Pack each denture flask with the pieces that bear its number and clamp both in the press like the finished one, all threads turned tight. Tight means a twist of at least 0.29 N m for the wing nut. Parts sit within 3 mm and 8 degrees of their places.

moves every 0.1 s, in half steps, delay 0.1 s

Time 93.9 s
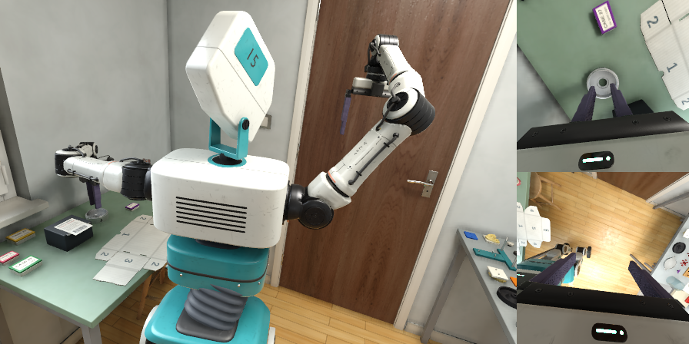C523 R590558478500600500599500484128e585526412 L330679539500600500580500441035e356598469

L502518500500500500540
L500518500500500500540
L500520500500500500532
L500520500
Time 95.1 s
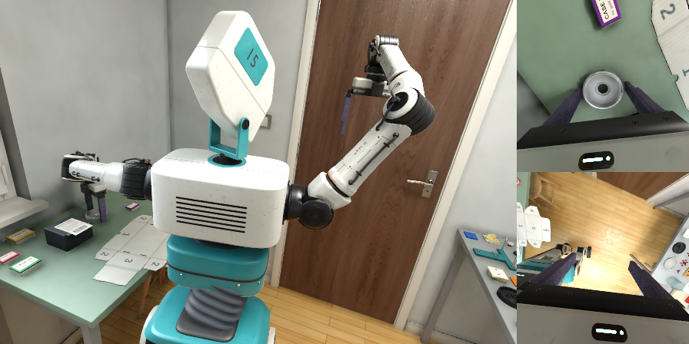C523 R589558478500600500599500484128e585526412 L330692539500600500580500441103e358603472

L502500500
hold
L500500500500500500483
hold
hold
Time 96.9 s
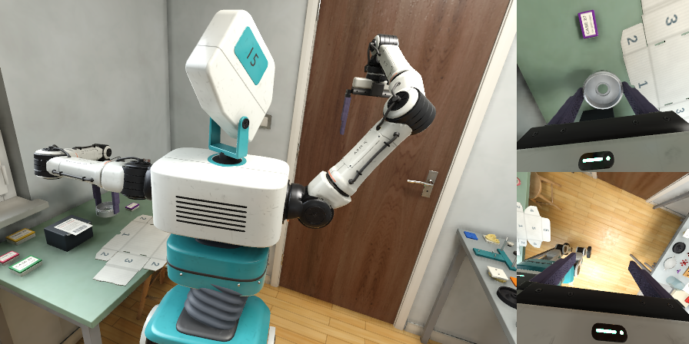C523 R589558478500600500599500484128e585526412 L353677527499600501594501467091e349593454

L580510460500474498500
L563510467498480498500
L544506477498486498500
L523502490
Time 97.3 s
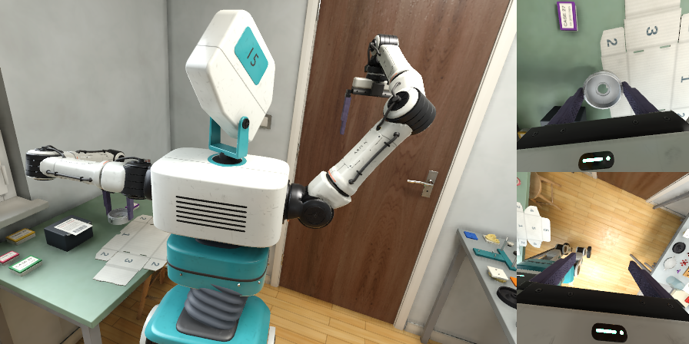C523 R590558478500600500599500484128e585526412 L367679520499600500598501482091e348592450

hold
hold
L500498500
B499500499
B494500495
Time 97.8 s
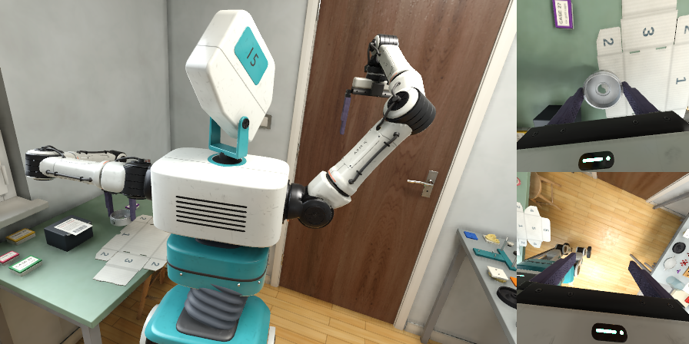C523 R589558478500600500599500484128e585526411 L368679520500600500598500482091e348592450

B484500485
B472501474
R501498492 L502496498502500500500 B462501465
B453502457
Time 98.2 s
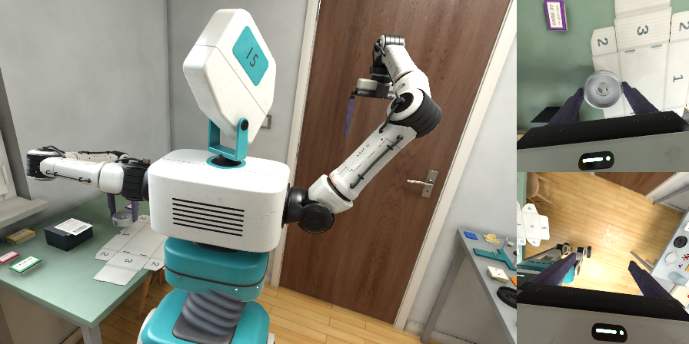C523 R592558464500600500598500479128e583526393 L373679518500600500597500477091e349593448

B446502449
R500500496 B440503444
L502498500 B437503441
B435504439
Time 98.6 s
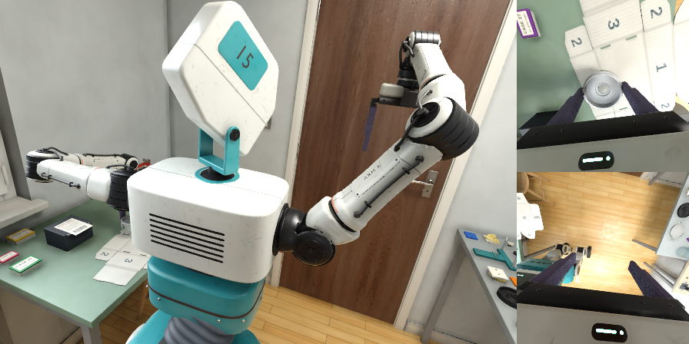C523 R593558421500600500593500463128e573526351 L386679510500600500592500462091e351593445

B436504440
B439504443
B444503447
B450502453
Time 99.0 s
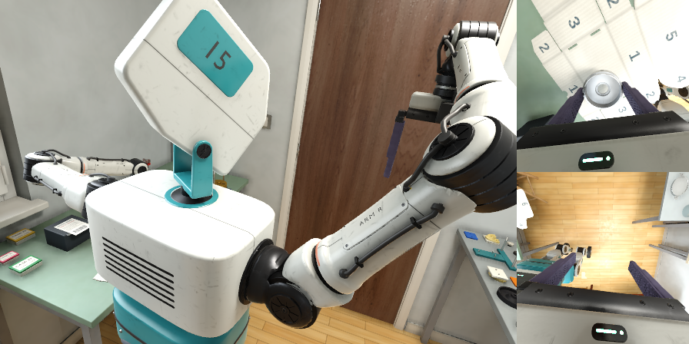C523 R586558373500600500585500447128e554526310 L398679498500600500584500446091e353593441

L500500500 B458501460
L498500500 B468501470
B479501480
R503500506 B490500490
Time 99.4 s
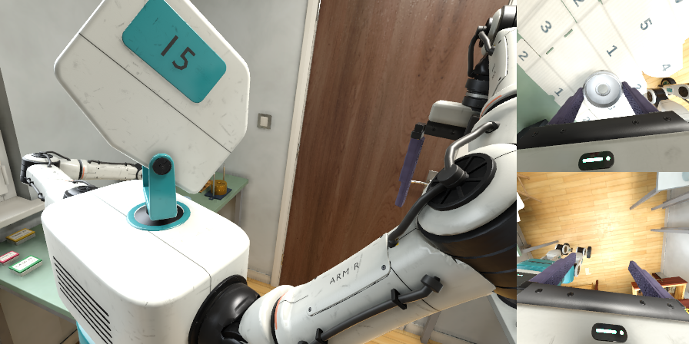C523 R577558343500600501578500438128e541526288 L405679490500600501577500436091e353592439

R503500508 L500500502 B501500498
B511500501
B521500500
B529500499
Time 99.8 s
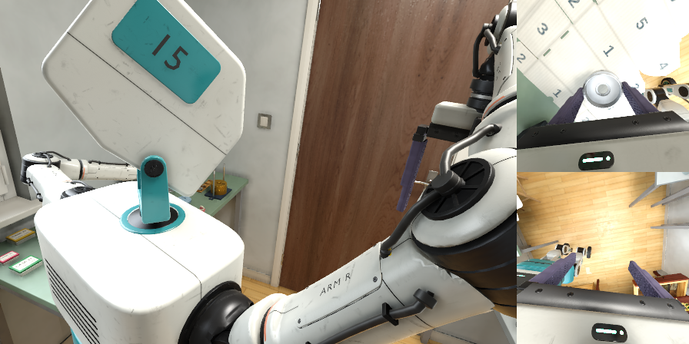C523 R578558346500600500578500437128e543526292 L407679492500600501577500436091e356592442

B537500500
B544500500
B551500499
B557500499
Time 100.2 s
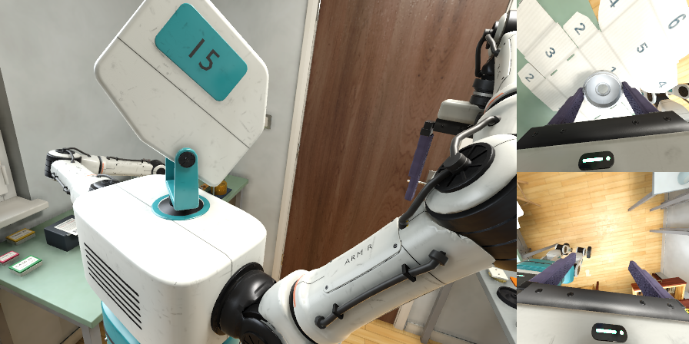C523 R589558359500600500578500437128e555526306 L418679506500600500577500436091e368592457

B562500500
B565500500
B567500499
B568500499
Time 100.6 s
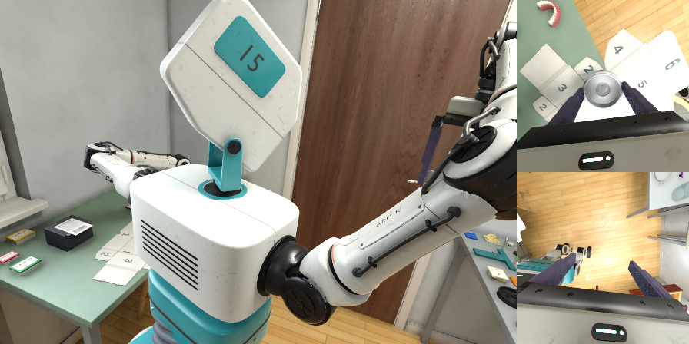C523 R607558381500600500578500437128e573526328 L436679528500600500577500436091e386592479

B568500500
B566500500
B563500499
B559500499
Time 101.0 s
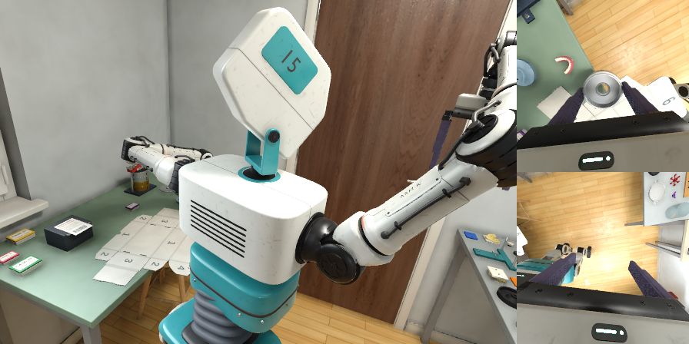C523 R628558407500600500578500437128e591526351 L457679554500600500576500435091e404592503

B554500500
B547500500
B540500500
B532500500
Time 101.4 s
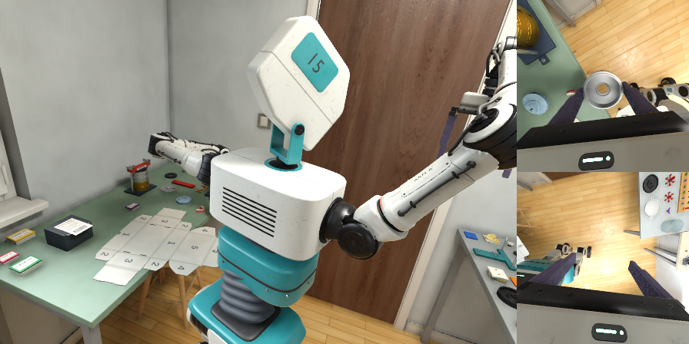C523 R640558422500600500578500437128e604526368 L469679569500600500576500435091e418592519

R498500496 B524500500
L498498498 B515500499
B506500500
B507500509
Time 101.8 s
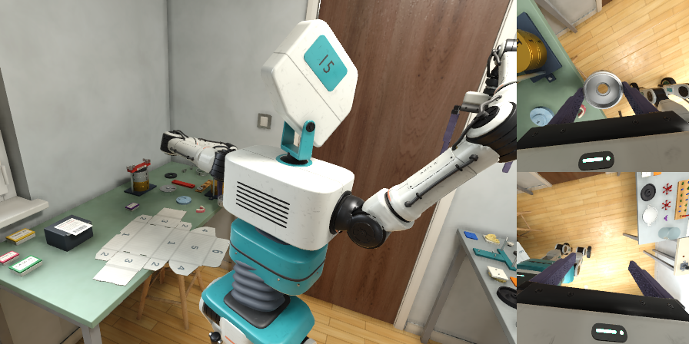C523 R646558429500600500578500437128e609526373 L475679576500600500576500435091e423592525

B518500523
R503500506 L500500502 B533501538
B545502552
R503502508 L500502502 B553503562
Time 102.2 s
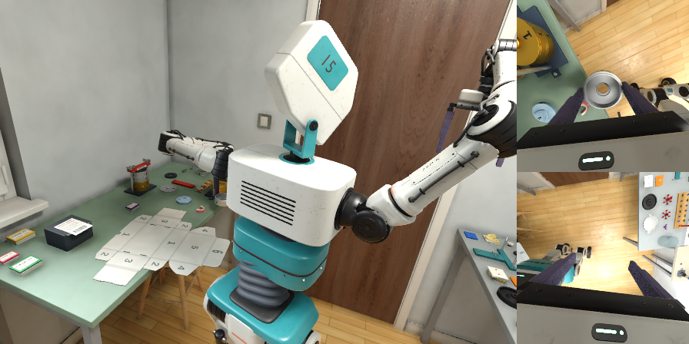C523 R651558447500600501583500444128e621526394 L468679579500600501581500442091e420592524

B558503567
B559503569
R500500502 L500500500 B556504567
B550503560
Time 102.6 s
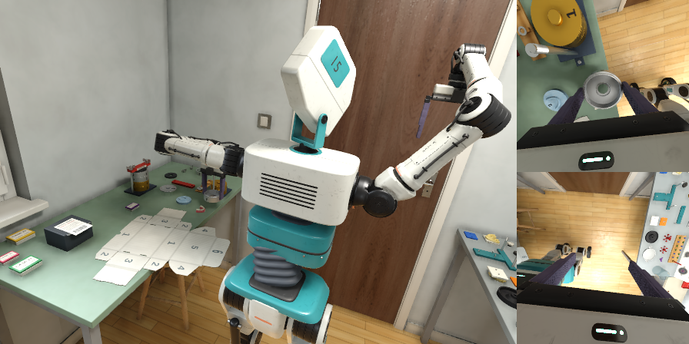C523 R658558495500600500592500462128e640526437 L451679587500600500592500460091e415592523

L498498498 B542502550
B531501537
R501500494 B517501521
L502496500
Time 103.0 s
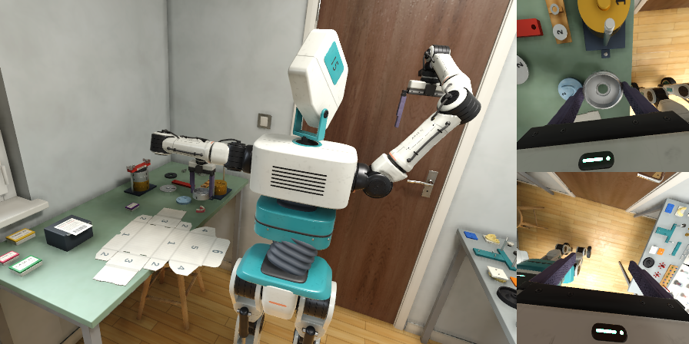C523 R656558528500600499597500475128e645526463 L439679590500600500596500473091e413592521

R501498490
hold
hold
hold
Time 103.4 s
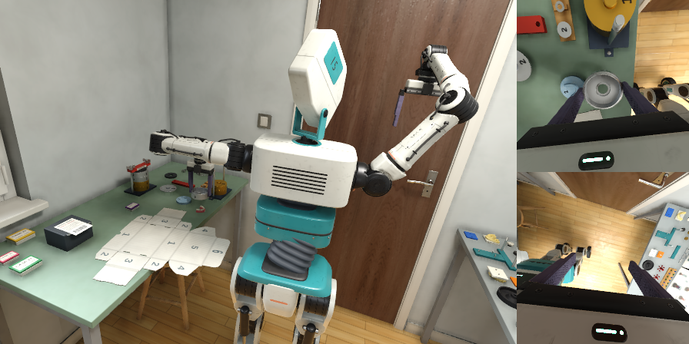C523 R656558527500600500597500475128e645526462 L439679589500600501596500473091e413592521

hold
hold
R500500500
hold
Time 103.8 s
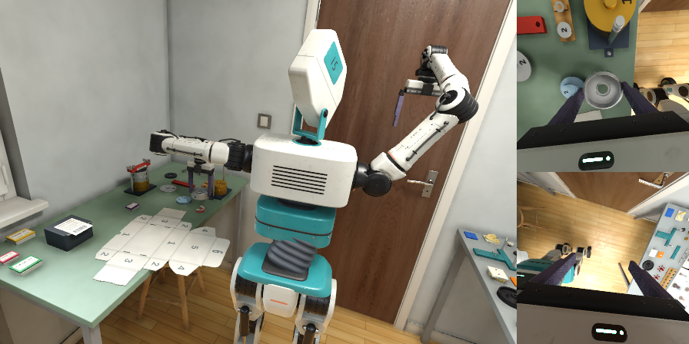C523 R656558528500600500597500475128e646526462 L439679590500600500596500473091e413592521

hold
hold
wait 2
L494496517
L486490538
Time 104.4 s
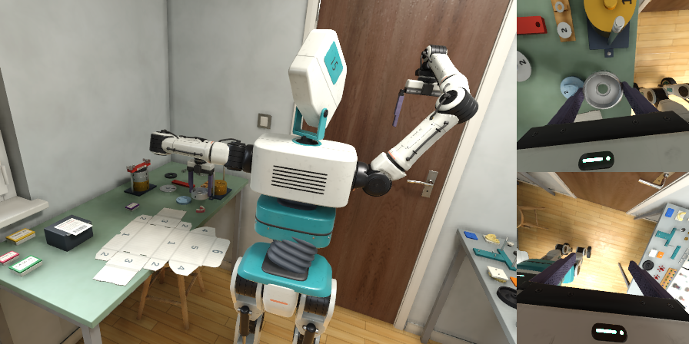C523 R656558528500600500597500475128e646526462 L438679590500600500596500473091e413593522

L478486559
L473482573
L477478587
L483478592502498502500
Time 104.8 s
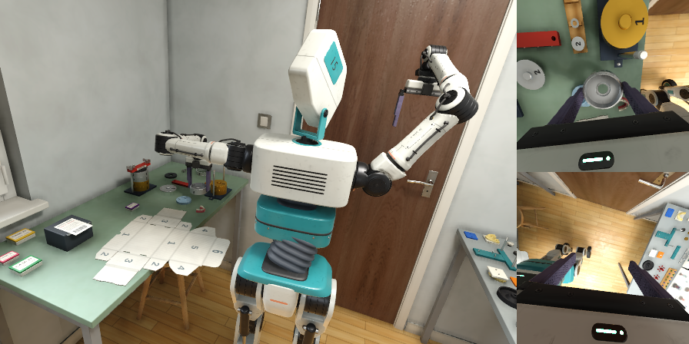C523 R656558528500600500597500475128e646526462 L433676604501600500596499473091e418596534

L494478595
L506478594502498502500
L533480583
L559482564e557496563
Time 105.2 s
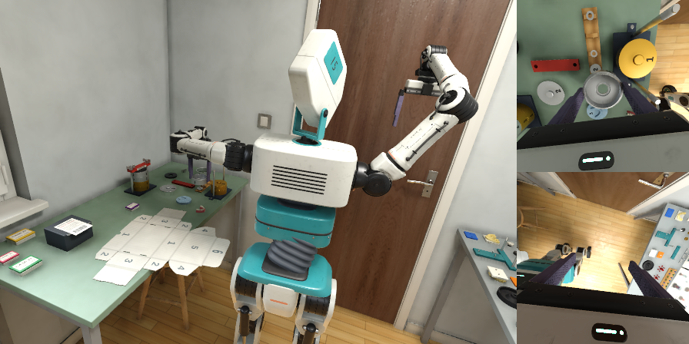C523 R656558528500600500597500475128e646526462 L433671624501600500597499475091e430599551

L576486534
L577492504
L561496490500500500500
L543498488
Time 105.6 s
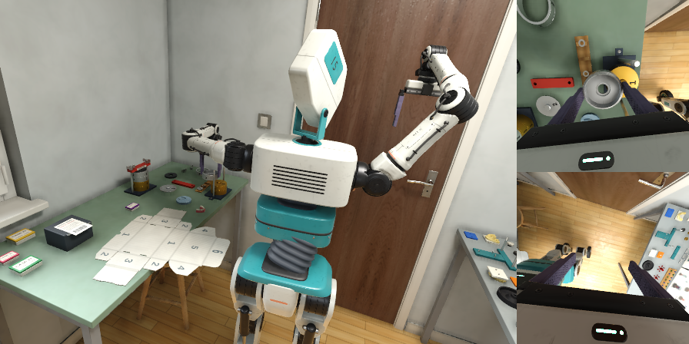C523 R656558528500600500597500475128e646526462 L449669630499600501597501475091e435598556

L523500492
hold
hold
L500498500
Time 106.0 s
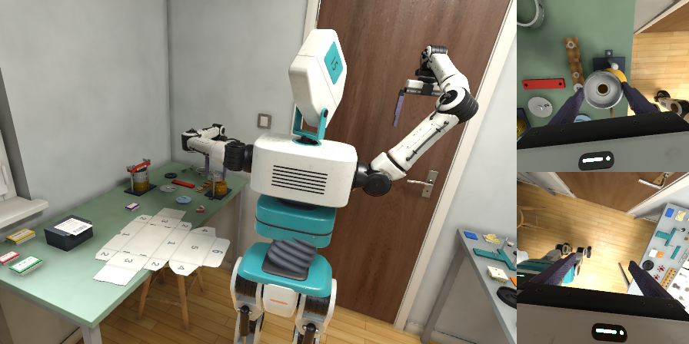C523 R656558528500600500597500475128e646526462 L453669628500600500597500475091e435598555

hold
hold
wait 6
L516502494
L531508487
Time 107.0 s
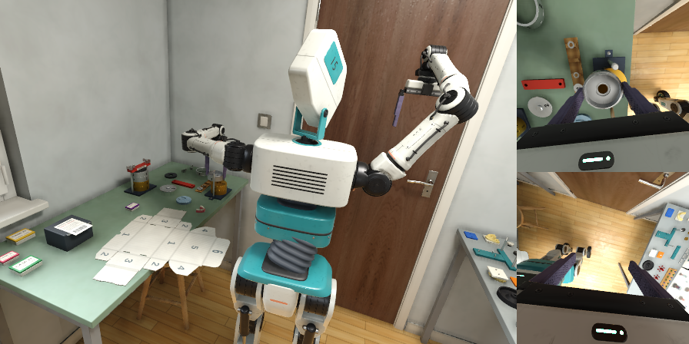C523 R656558528500600500597500475128e646526462 L454670628500600501597500475091e435599555

L527514489
L514518495
L504522498500500498500
L500520500
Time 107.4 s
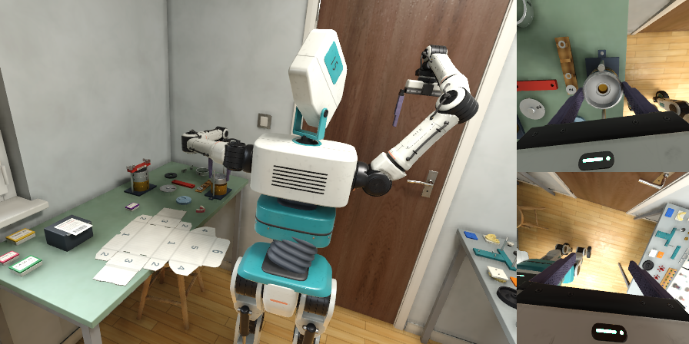C523 R656558528500600500597500475128e646526462 L458674626500600501597500475091e435600555

hold
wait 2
L500500500500500500513
hold
hold
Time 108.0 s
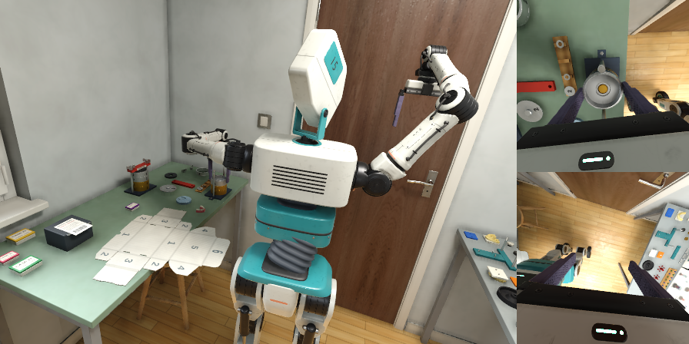C523 R656558528500600500597500475128e646526462 L458675627500600501597500475091e435601555

hold
hold
hold
L500488500
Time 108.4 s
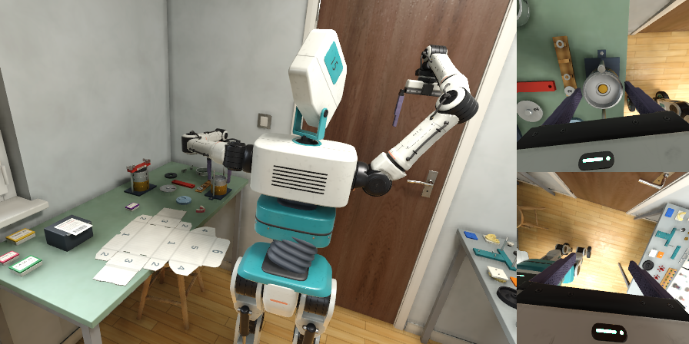C523 R656558528500600500597500475128e646526462 L458675627500600501597500475104e435601555

L500468500
L492446501500502500500
L476432502500506500500e491470495
L450440505500508500500
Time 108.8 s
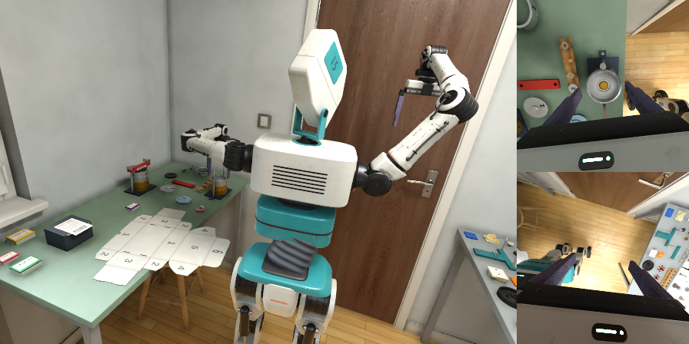C523 R656558528500600500597500475128e646526462 L456664627500600501596500473104e434597554

L424466508498508500500
L414492509498508500500
L419508510500508500500
L431512509500508502500
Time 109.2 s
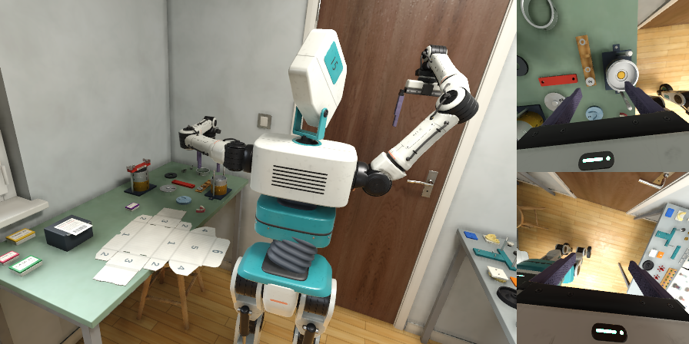C523 R656558528500600500597500475128e646526462 L439661629501600500594499467104e433595554

L448510507
L468506505500502502500
hold
L498500500
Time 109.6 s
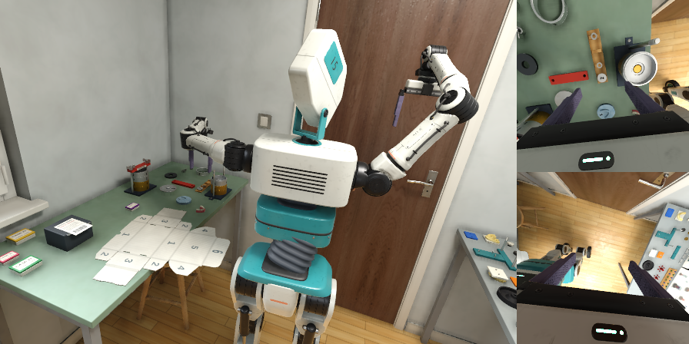C523 R656558528500600500597500475128e646526462 L431662630500600500593500464104e434596555

hold
hold
hold
L498518500500500500460
L498540500500500500460
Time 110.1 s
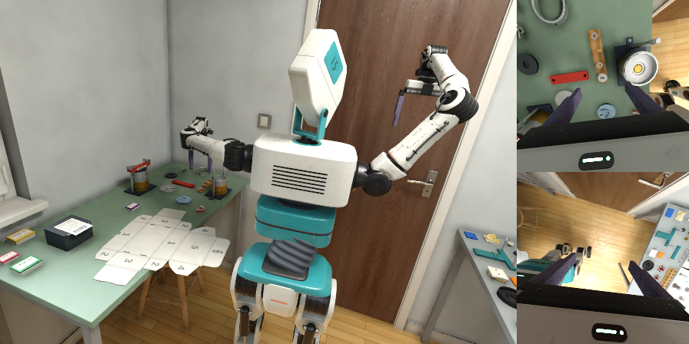C523 R656558528500600500597500475128e646526462 L431663630500600500594500465104e434596555

L500556500500500500460
L500564500
L498566500502500500461
L500566502
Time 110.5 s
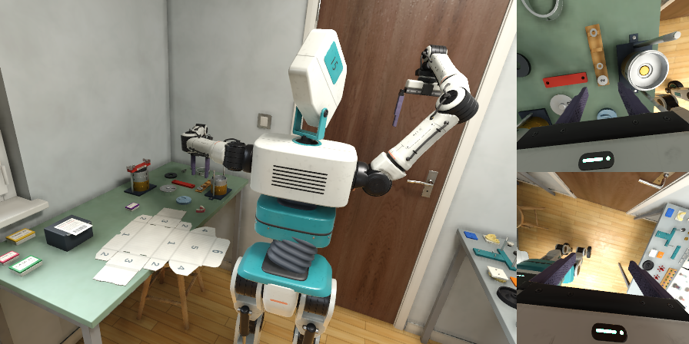C523 R656558528500600500597500475128e646526462 L431675630500600500594500465064e435601555

L500562502
L500556500e511516507
L500544500
L500530500
